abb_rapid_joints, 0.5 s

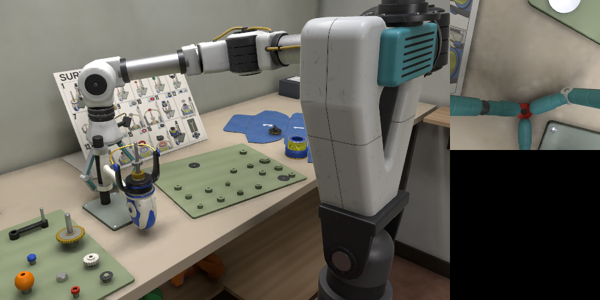R joints 85 5 -92 58 -97 83 69, 609 102 -14, 0 0 -100, -97 26 0, 13, tips 0 -12 166, 12 6 167, -11 6 167. Torso joints 301. Camera -204 550 486, 63 -67 -39, -73 -69 1
MoveAbsJ [85.2,4.6,-92.0,57.8,-96.6,82.8,68.7], vmax, fine, tool0;
g_MoveTo 12.7;
Set_thumb [0.0,-12.2,166.1];
Set_index [11.6,6.0,167.4];
Set_middle [-11.3,6.3,167.3];
Set_torso [301.0];

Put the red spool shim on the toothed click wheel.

MoveAbsJ [93.3,5.5,-88.1,60.6,-91.8,91.3,72.0], vmax, fine, tool0;
g_MoveTo 0.0;
Set_thumb [0.0,-7.7,164.2];
Set_index [4.1,2.5,163.4];
Set_middle [-4.3,2.3,163.4];
